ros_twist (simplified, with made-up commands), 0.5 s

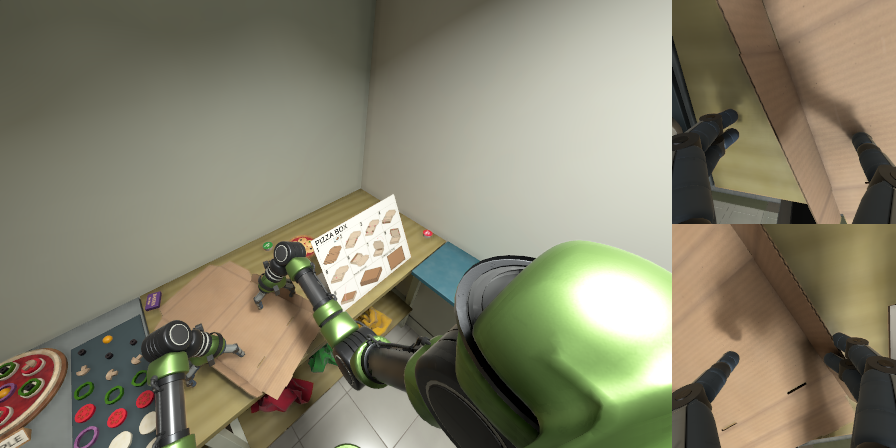R 626 -127 914, 11 0 -99, -2 -100 -1, 98, tips 0 -59 146, 12 60 148, -12 52 147. L 525 120 885, 1 18 -98, 2 -98 -18, 123, tips 0 82 139, 12 -58 147, -12 -58 146. Base. Head -33 41. Camera 104 -46 1699, 63 -41 -66, -54 -84 0

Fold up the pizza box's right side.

right_twist: {linear: {x: 0.075, y: 0.098, z: -0.036}, angular: {x: 0.00, y: 0.00, z: 0.00}}
right_gripper: {position: 0.096}
right_thumb: {thumb_x: 0.000, thumb_y: 0.000, thumb_z: 0.000}
right_index: {index_x: 0.000, index_y: 0.006, index_z: 0.000}
right_middle: {middle_x: 0.000, middle_y: -0.002, middle_z: 0.001}
left_twist: {linear: {x: -0.001, y: -0.002, z: 0.001}, angular: {x: 0.00, y: 0.00, z: 0.00}}
left_gripper: {position: 0.093}
left_thumb: {thumb_x: 0.000, thumb_y: -0.043, thumb_z: 0.008}
left_index: {index_x: 0.000, index_y: 0.000, index_z: 0.000}
left_middle: {middle_x: 0.000, middle_y: 0.000, middle_z: 0.000}
cmd_vel: {linear: {x: -0.001, y: -0.001}, angular: {z: -0.004}}
head: {pan: 0.00, tilt: 0.00}
